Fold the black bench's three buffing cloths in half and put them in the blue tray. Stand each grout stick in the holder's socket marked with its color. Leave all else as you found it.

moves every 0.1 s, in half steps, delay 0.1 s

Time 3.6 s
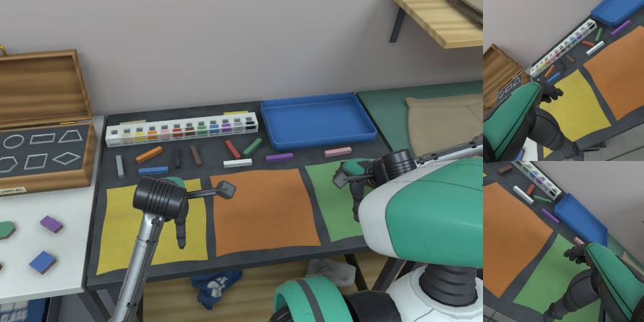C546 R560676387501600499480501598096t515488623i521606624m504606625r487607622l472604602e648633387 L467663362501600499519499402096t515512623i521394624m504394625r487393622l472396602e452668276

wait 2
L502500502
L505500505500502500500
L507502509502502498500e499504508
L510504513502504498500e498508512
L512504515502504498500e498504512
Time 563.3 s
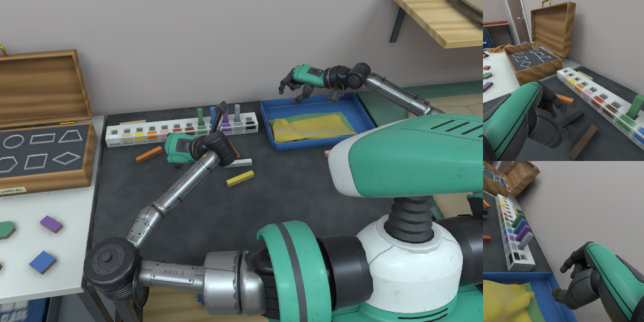C546 R533676483459588523423453543017t515524624i515569626m506543574r490540566l479539559e640660415 L459685436493581558598516490014t515474624i515433626m506457574r490460566l478461559e442663334

L489512489504478487500
L489512489504480487500
L489510491505482489500
L491508491503482490500
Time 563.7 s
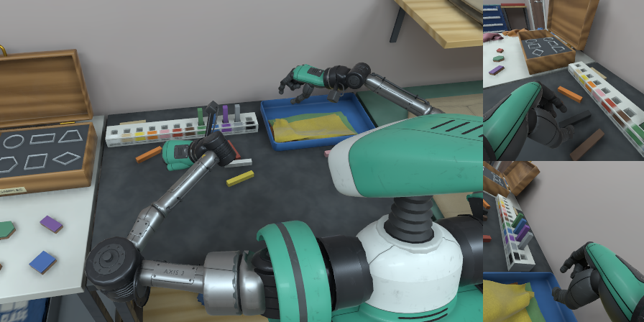C546 R533676483459588523423453543017t515524624i515569626m506543574r490540566l479539559e640660415 L456688434491580560600507506014t515474624i515433626m506457574r490460566l478461559e442664335

L491508491503484492500
L493508493503486492500
hold
L500500498
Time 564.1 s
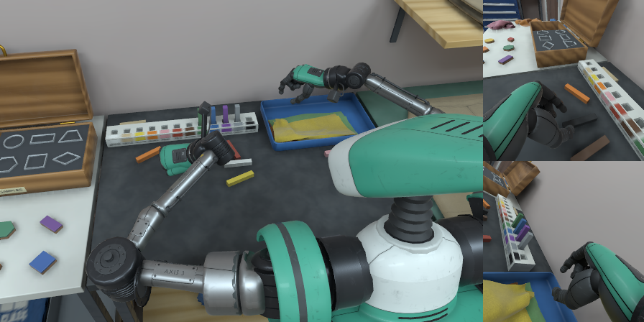C546 R533676483459588523423453543017t515524624i515569626m506543574r490540566l479539559e640660415 L454690432490579561598500517014t515474624i515433626m506457574r490460566l478461559e442665335

hold
hold
L500504500
L502510500
L502514500
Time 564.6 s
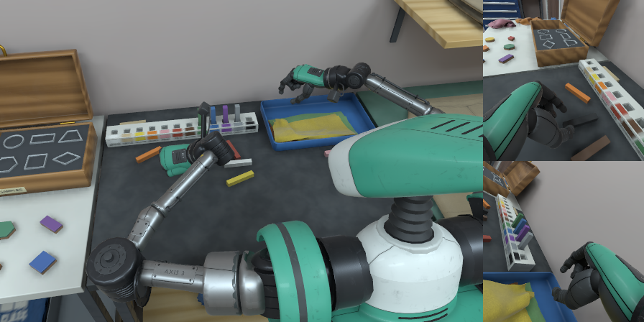C546 R533676483459588523423453543017t515524624i515569626m506543574r490540566l479539559e640660415 L454691432490579561599500517014t515474624i515433626m506457574r490460566l478461559e442665335

L502514502500502500500
L502514502
L502514500500502500500
L502512500
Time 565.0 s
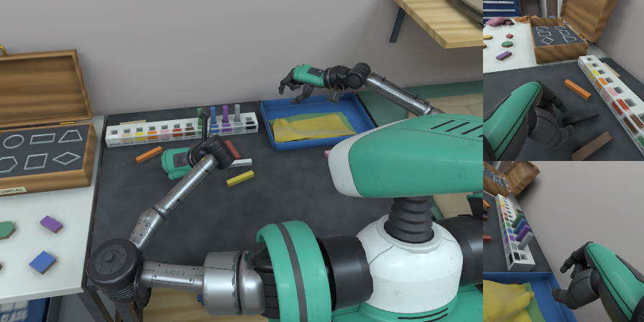C546 R533676483459588523423453543017t515524624i515569626m506543574r490540566l479539559e640660415 L455694433490579561599500516014t515474624i515433626m506457574r490460566l478461559e442666335

L500510500e500496500
L500508500e497494496
L500508498
L500508498
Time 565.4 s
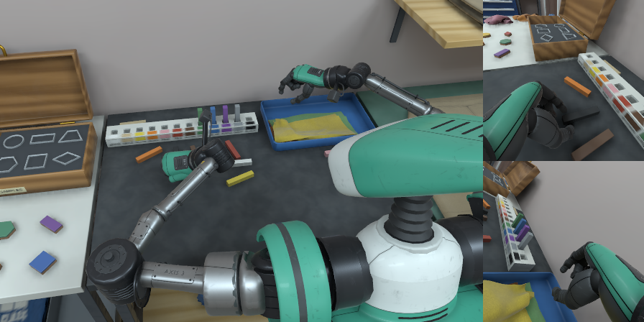C546 R533675483459588523423453543017t515524624i515569626m506543574r490540566l479539559e640660415 L455697433491579561599500516014t515474624i515433626m506457574r490460566l478461559e442665334

L500506500
L500502500
hold
Lt500498500i500505499
Lt501496501i501507500
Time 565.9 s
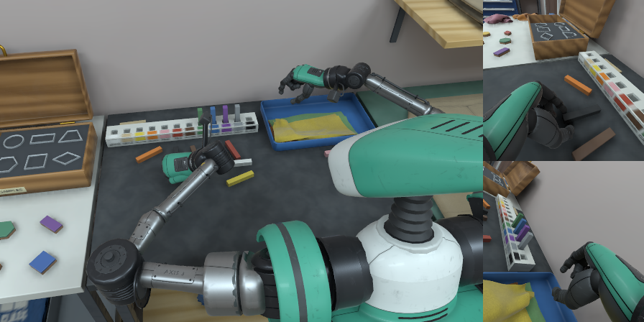C546 R533676483459588523423453543017t515524624i515569626m506543574r490540566l479539559e640660415 L455698433491579561599500516014t515474624i515433626m506457574r490460566l478461559e442666334

hold
Lt500496500i500506500
Lt500494500i501507500
Li501507500
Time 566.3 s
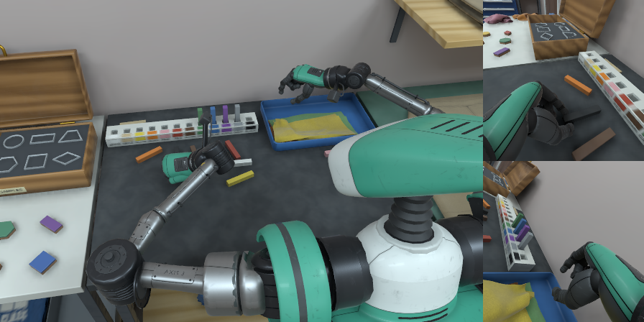C546 R533676483459588523423453543017t515524624i515569626m506543574r490540566l479539559e640660415 L455698433491579561599500516007t515470625i516440626m506457574r490460566l478461559e442666334

Lt500499500i500503499
Lt501495498i501507497m500500499r500500499
Lt500492497i501508496m501500497r500500497l501500497
hold
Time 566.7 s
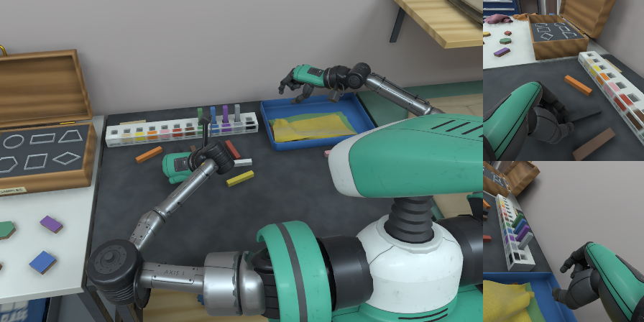C546 R533676483459588523423453543017t515524624i515569626m506543574r490540566l479539559e640660415 L455698433491579561599500516004t515469625i516443626m506457574r490460565l478461559e442666334

Lt500490498i501508498m500500497r500500497
Lt501491498m500500497r500500497l501499498
Lm500500497l501499498
Lm500500497r500500497l500500498
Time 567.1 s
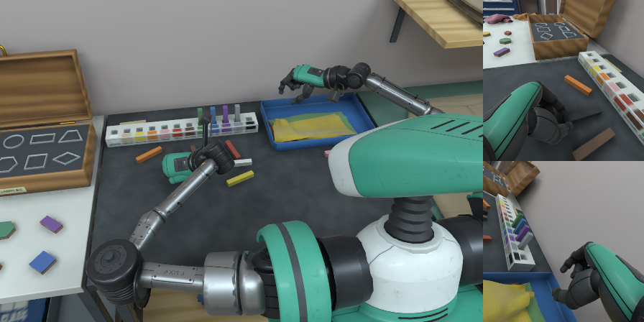C546 R533675483459588523423453543017t515524624i515569626m506543574r490540566l479539559e640660415 L455698433491579561599500516003t515468624i516443626m506457570r490460562l479461556e442666334

Li501510497m500500497l500500498
hold
Lm500500497r499499499l500499499
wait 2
L500494500m500499499r500499499l500499499
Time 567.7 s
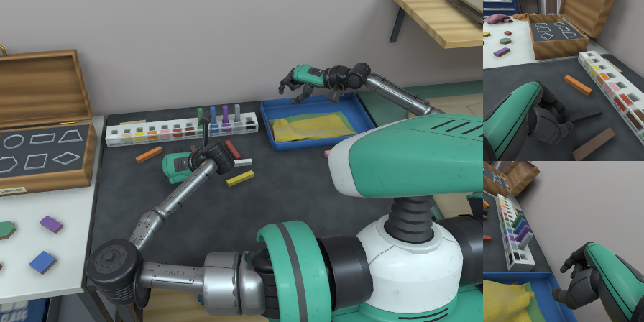C546 R533676483459588523423453543017t515524624i515569626m506543574r490540566l479539559e640660415 L455698433491579561599500516003t515468625i516443626m506456565r490459558l479460553e442666334

L500486500
L500482498
L502480498
L500478498
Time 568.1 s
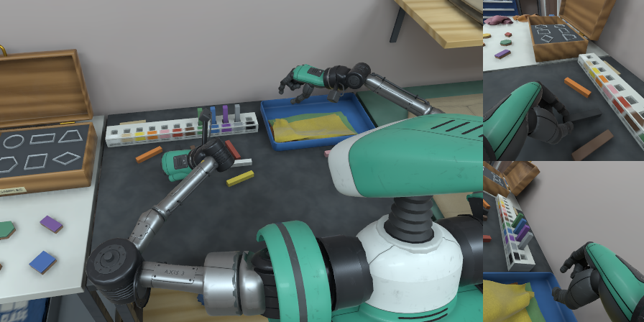C546 R533676483459588523423453543017t515524624i515569626m506543574r490540566l479539559e640660415 L455694433491579561599500516003t515468625i516443626m507455564r490458557l478459552e442665334

L500478500
L504480503499506504500
L509482507497512508500
L511482507497516510500
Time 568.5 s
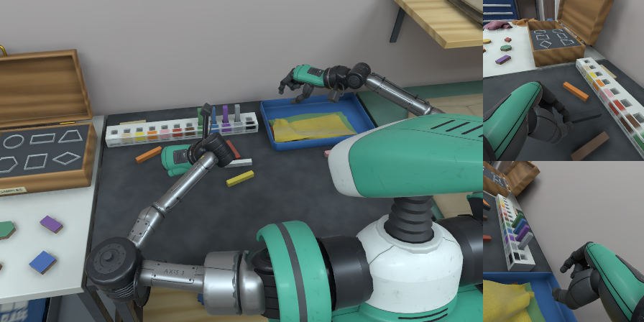C546 R533676483459588523423453543017t515524624i515569626m506543574r490540566l479539559e640660415 L455691433491579560599502513003t515468625i516443626m507455564r490458557l478459552e442665335

L513482508497518510500
L515482508496520513500
L515482510496522513500
L515482510496524515500
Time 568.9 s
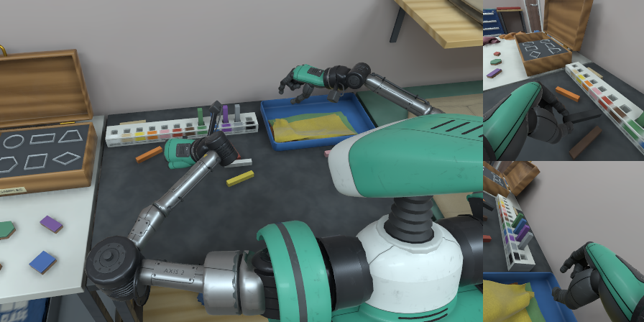C546 R533676483459588523423453543017t515524624i515569626m506543574r490540566l479539559e640660415 L459687435493581559599512496003t515468625i516443626m507455564r490458557l478459552e442664335

L515482510496524515500
L518482512494524515500
L518480514494526517500
L520482514494528517500
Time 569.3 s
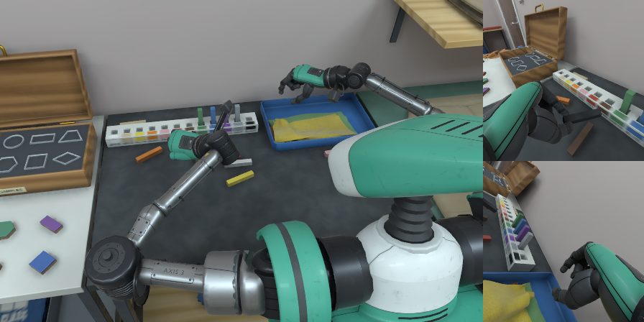C546 R533675483459588523423453543017t515524624i515569626m506543574r490540566l479539559e640660415 L462683438494582556595521479003t515468625i516443626m507455564r490458557l478459552e442663335

L520482512494528517500
L520482512494528517500
L520482514494530517500t502492498r500499500
L522482513494530517500
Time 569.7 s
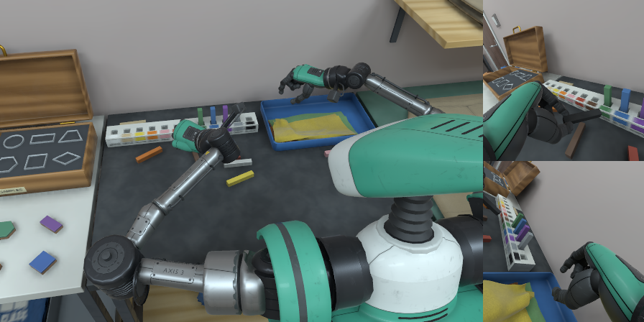C546 R533676483459588523423453543017t515524624i515569626m506543574r490540566l479539559e640660415 L466680441495584553585532458003t515468625i516443626m507455564r490458557l478459552e442662335

L522482513494530519500
L522482515494530519500
L522484515494530519500
L522484513494530517500
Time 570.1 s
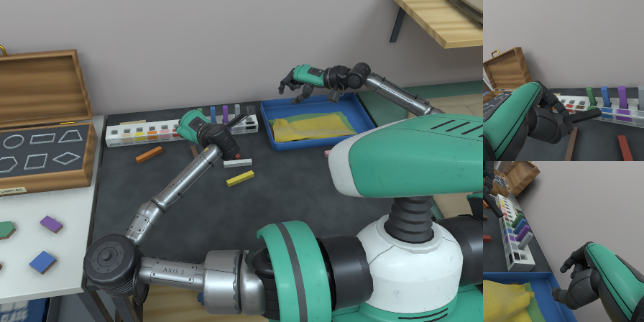C546 R533676483459588523423453543017t515524624i515569626m506543574r490540566l479539559e640660415 L471676444495586550568540438003t515468625i516444626m507455564r490457557l478459552e442662335

L522484513494530517500e500488502
L520484516494530519500
L520486514494530519500
L522490513492530517500
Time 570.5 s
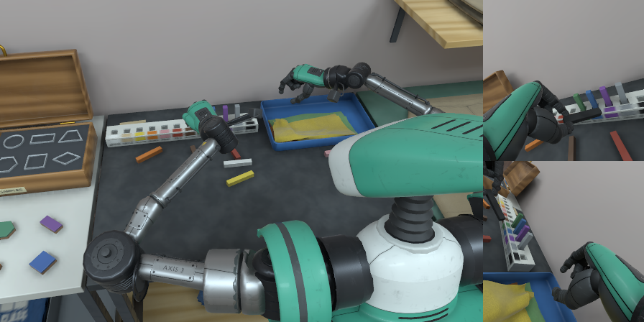C546 R533675483459588523423453543017t515524624i515569626m506543574r490540566l479539559e640660414 L476673447494588546543544421003t515468625i516444626m507455564r490457557l478459552e442660336

L522488513494530517500
L522488513494528517500
L520488514494526517500
L520492514498526516500
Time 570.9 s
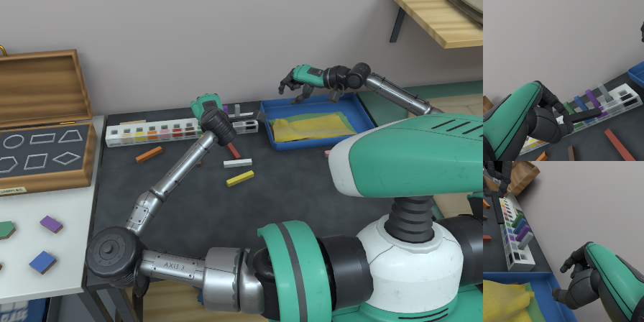C546 R533676483459588523423453543017t515524624i515569626m506543574r490540566l479539559e640660414 L481671451491590543519544412003t515468625i516444626m507455564r490457557l478459552e443660340

L522496511502526518500
L522500511505524520500
L524498511505524520500
L524498511505524520500
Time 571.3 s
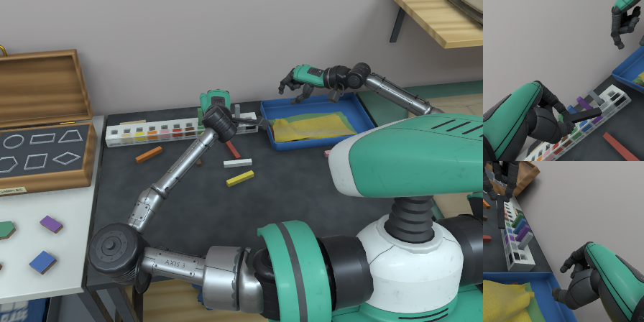C546 R533676483459588523423453543017t515524624i515569626m506543574r490540566l479539559e640660414 L485670453488588546499546411003t515468625i516444626m507455564r490457557l478459552e443660341

L524498511505524522500
L526500511505524522500
L526500511505526520500
L524498511505526520500
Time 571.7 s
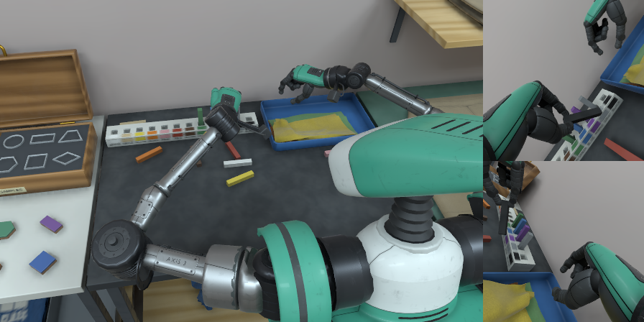C546 R533676483459588523423453543017t515524624i515569626m506543574r490540566l479539559e640660414 L490670456483584552475547415003t515468625i516444626m507455564r490457557l478459552e444661343

L524498511505524520500
L524498513505524520500
L524500511503524520500
L524498511503524522500
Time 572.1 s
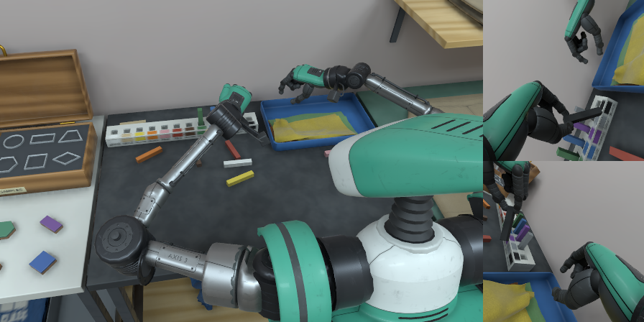C546 R533676483459588523423453543017t515524624i515569626m506543574r490540566l479539559e640660414 L496670459481579558450543425003t515468625i516444626m507455564r490457557l478459552e445661346

L524498511505524522500
L522498511505524520500e504492514
L522500511504524518500e504490514
L522500511505524520500
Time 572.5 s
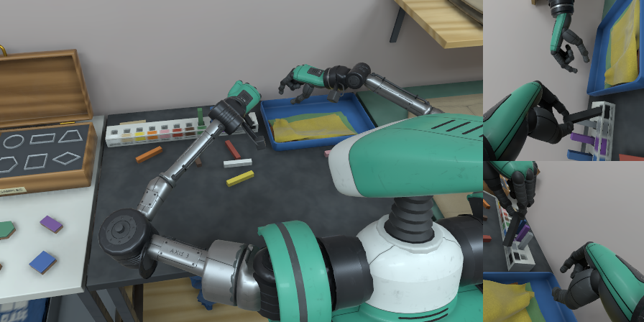C546 R533676483459588523423453543017t515524624i515569626m506543574r490540566l479539559e640660415 L500670462480575563433536435003t515468625i516444626m507455564r490457557l478459552e446661349

L520498512503524520500
L518498512503524520500
L516500512504524518500
L516500512504522518500
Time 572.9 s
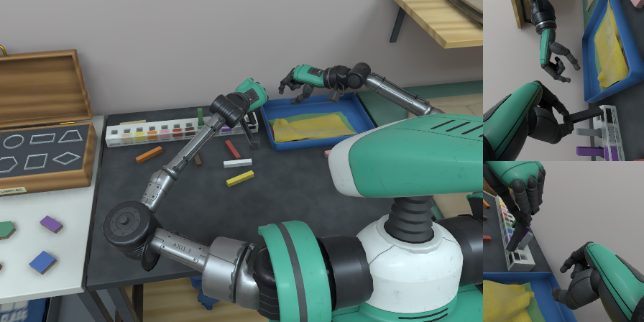C546 R533675483459588523423453543017t515524624i515569626m506543574r490540566l479539559e640660415 L505670465481570569416526452003t516468625i516444626m507455564r490457557l478459552e447659353

L514500512502522518500
L512500513502522518500
L510500513504520518500
L504500516504518516500
